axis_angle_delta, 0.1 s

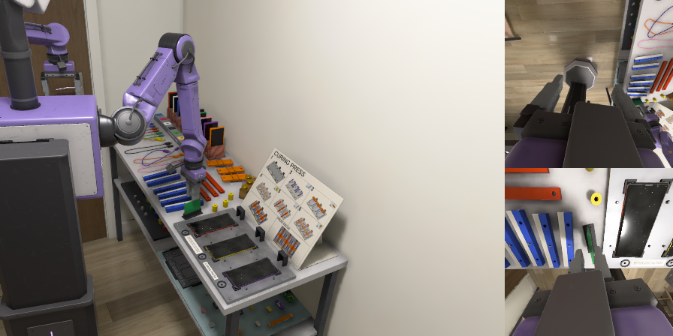R 225 -471 77, 1 -1 -100, -92 -39 0, 22. L 514 -47 374, 0 0 -100, 0 -100 0, 94. Base. Camera -1060 -198 923, 82 -32 -48, -32 -94 9

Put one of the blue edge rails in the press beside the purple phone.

right position: 4.7 1.5 2.9; rotation: 0.00 0.01 -1.00 1.5; gripper: 4.1
left position: 0.1 0.1 0.0; rotation: -0.92 0.35 0.20 0.2
base: 0.0 0.0 0.0
